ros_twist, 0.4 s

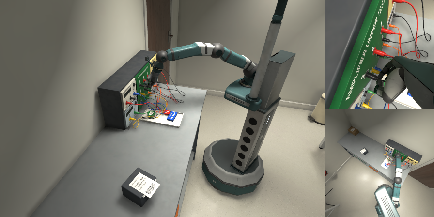R 475 653 187, 8 82 -57, 24 -57 -79, 0, tips 16 38 105, 19 52 108, 7 43 66. Base. Camera -468 1379 857, 59 -56 -58, -69 -73 0

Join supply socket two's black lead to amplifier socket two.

twist: {linear: {x: 0.008, y: 0.004, z: -0.001}, angular: {x: -0.01, y: 0.00, z: 0.00}}
gripper: {position: 0.000}
thumb: {thumb_x: 0.000, thumb_y: 0.000, thumb_z: 0.000}
index: {index_x: 0.000, index_y: 0.000, index_z: 0.000}
middle: {middle_x: 0.000, middle_y: 0.003, middle_z: -0.006}
cmd_vel: {linear: {x: 0.000, y: 0.000}, angular: {z: 0.000}}
